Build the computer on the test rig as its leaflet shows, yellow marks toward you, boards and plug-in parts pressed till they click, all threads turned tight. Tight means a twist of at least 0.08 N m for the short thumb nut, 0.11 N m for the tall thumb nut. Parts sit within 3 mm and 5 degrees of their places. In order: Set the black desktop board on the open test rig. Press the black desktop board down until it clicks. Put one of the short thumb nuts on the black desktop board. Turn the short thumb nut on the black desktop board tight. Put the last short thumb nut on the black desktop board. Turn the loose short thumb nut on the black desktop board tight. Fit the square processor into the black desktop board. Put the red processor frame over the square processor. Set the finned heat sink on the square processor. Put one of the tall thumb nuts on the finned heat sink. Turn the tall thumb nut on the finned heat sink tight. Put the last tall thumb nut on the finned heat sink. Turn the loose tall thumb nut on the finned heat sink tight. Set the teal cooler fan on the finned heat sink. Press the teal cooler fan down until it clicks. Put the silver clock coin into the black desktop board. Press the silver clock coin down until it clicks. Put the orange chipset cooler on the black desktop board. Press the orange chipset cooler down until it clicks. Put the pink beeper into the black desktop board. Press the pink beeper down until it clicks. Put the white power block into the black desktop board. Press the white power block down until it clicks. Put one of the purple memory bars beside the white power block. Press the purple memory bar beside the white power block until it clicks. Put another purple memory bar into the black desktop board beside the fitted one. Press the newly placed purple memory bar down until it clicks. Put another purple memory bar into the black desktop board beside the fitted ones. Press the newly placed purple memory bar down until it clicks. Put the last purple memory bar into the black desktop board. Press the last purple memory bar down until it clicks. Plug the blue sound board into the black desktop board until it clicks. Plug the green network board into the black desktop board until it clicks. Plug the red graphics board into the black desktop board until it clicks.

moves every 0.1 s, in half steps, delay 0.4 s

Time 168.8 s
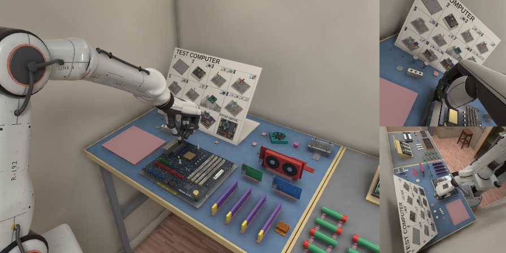C534 R484659463498600501577501563000t519557675i533575676m509578677r486560579l469560572e425544356

R502510500496592501500t503513495m500496498
R502508500496590501500t504514495i499495498l501500500
R502510500498574500500t505515494m500495497r500501499
R500510500498538500500i498495498
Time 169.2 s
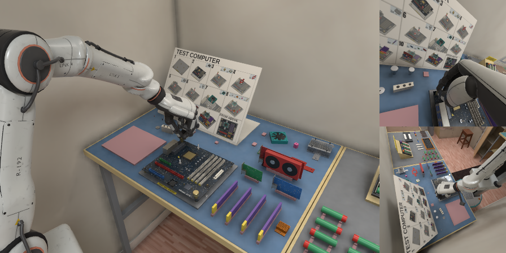C534 R484658463499600502599501512000t520561673i533574675m508574675r485560580l469559573e424549367

hold
Rt506514495l500501499
hold
Rt506512496i499495498m500495498l501500500
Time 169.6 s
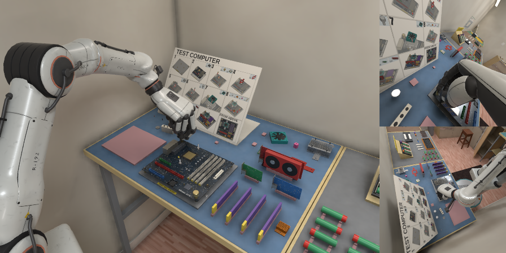C534 R484658464500600502589501455000t518562673i533574675m508575675r485561580l469559573e426559380

R502510498t505501499i500502500m501502500r500499502l501500503
Rt504488503i501510502m501509502r500497509l502495507
Rt503482504i501513502m501512503r500497512l501496510
Rt504480505i501513503r500498510
Rt505479505i500506501r500499506l501500505
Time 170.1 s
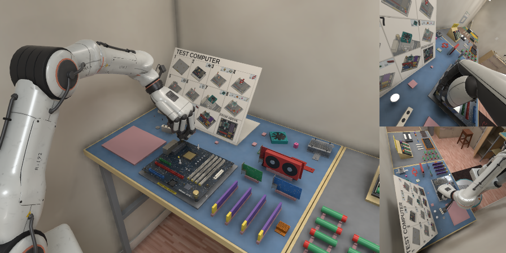C534 R484658464500600501589501454000t518563673i533574676m508576675r485561580l469559572e426559380

Rt506479505i500501500
Rt501495501m500501500
R501494496t499504499
Rt498506499
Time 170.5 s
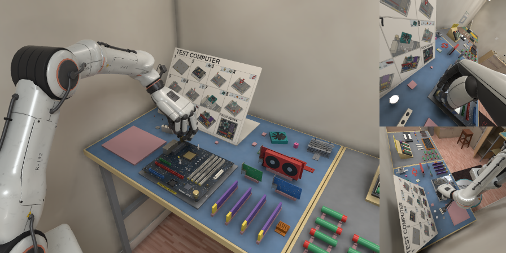C534 R485658464499600501589501454016t520550675i534588678m509587678r486557592l469555583e426560380

R501494496t499505499
R498494498
R498492498
hold
